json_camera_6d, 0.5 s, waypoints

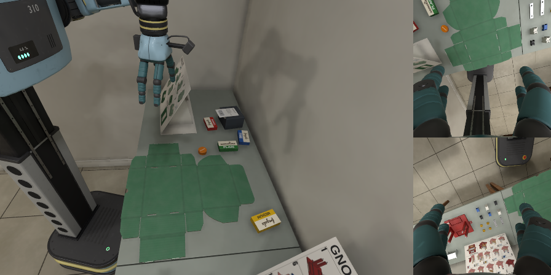R -325 137 218, -8 72 69, 24 -66 71, 112, tips 19 -66 131, 19 66 131, -19 66 131, -19 -66 131. L -127 -133 549, -8 75 66, -17 64 -75, 112, tips 19 66 131, 19 -66 131, -19 -66 131, -19 66 131. Base. Camera 1524, 8 -75 -66
{"right": {"position": [-0.325, 0.137, 0.218], "rotation": [-0.966, -0.226, 0.122, 0.244, -0.657, 0.713], "gripper": 0.112, "thumb": [0.019, -0.066, 0.131], "index": [0.019, 0.066, 0.131], "middle": [-0.019, 0.066, 0.131], "ring": [-0.019, -0.066, 0.131]}, "left": {"position": [-0.127, -0.133, 0.549], "rotation": [0.983, 0.170, -0.073, -0.166, 0.640, -0.750], "gripper": 0.112, "thumb": [0.019, 0.066, 0.131], "index": [0.019, -0.066, 0.131], "middle": [-0.019, -0.066, 0.131], "ring": [-0.019, 0.066, 0.131]}, "base": [0.000, 0.000, 0.000]}

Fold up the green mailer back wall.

{"right": {"position": [-0.328, 0.218, 0.309], "rotation": [-0.846, -0.476, 0.241, 0.531, -0.712, 0.459], "gripper": 0.112, "thumb": [0.019, -0.066, 0.131], "index": [0.019, 0.066, 0.131], "middle": [-0.019, 0.066, 0.131], "ring": [-0.019, -0.066, 0.131]}, "left": {"position": [-0.127, -0.133, 0.549], "rotation": [0.983, 0.170, -0.073, -0.166, 0.639, -0.751], "gripper": 0.112, "thumb": [0.019, 0.066, 0.131], "index": [0.019, -0.066, 0.131], "middle": [-0.019, -0.066, 0.131], "ring": [-0.019, 0.066, 0.131]}, "base": [0.000, 0.000, 0.000]}
